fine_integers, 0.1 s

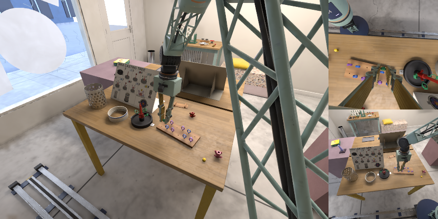R 702 221 121, -12 7 -99, 53 85 -1, 21. Base. Camera 68 212 651, 80 1 -59, 2 -100 0
70214,22145,12089,-8271,-28926,-452,2078,0,0,0

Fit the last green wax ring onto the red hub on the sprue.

71102,28263,12489,-8256,-30415,-128,6,0,18,0
